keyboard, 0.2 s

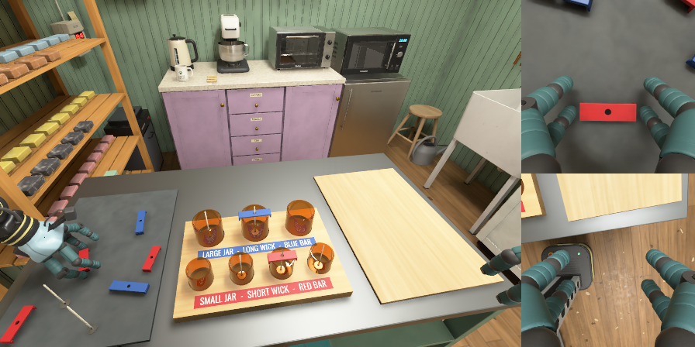R 371 315 161, 0 98 20, 100 0 0, 76, tips 19 -46 131, 19 46 131, -19 46 131, -19 -47 131. L -421 516 332, 38 90 22, 50 0 -87, 71, tips 19 44 131, 19 -43 131, -19 -44 131, -19 44 131. Base. Camera 548, 0 62 78, 100 0 0

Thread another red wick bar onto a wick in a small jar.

L> x5 thumb 0 -4 0 index 0 4 0 middle 0 6 0 ring 0 -4 0
